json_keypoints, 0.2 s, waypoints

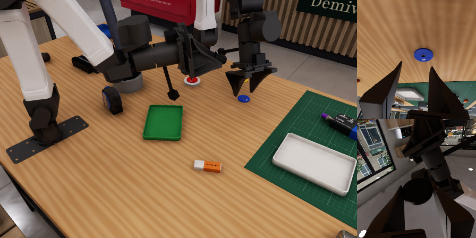R 291 77 169, 55 83 12, -83 56 -4, 55. L 319 199 35, 35 -16 -92, 38 92 -1, 54. Camera 663 -411 482, -55 54 -64, 70 71 0
{"right": {"points": [225.1, -22.5, 155.0, 322.1, 55.8, 170.9, 260.3, 97.5, 167.6]}, "left": {"points": [276.4, 217.8, 146.0, 333.1, 232.8, 35.0, 304.9, 164.6, 35.9]}}

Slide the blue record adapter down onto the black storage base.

{"right": {"points": [225.2, -22.5, 154.8, 318.0, 58.6, 170.7, 264.5, 94.7, 167.9]}, "left": {"points": [276.7, 217.7, 145.0, 333.1, 232.7, 33.9, 304.8, 164.7, 34.8]}}
